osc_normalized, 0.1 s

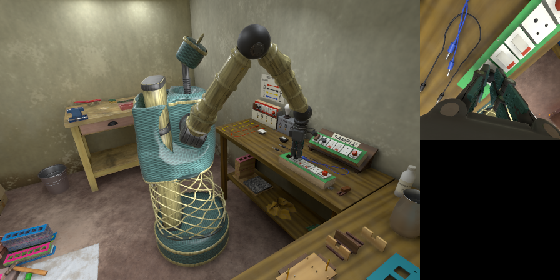R 612 -247 827, 0 -1 -100, -63 -78 0, 14. Base. Camera 87 -1261 1444, 5 89 -44, 100 -8 -4

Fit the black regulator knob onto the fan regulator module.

[0.001, -0.001, 0.068, 0.000, 0.000, 0.000, 0.77, 0.000, 0.000, 0.000]
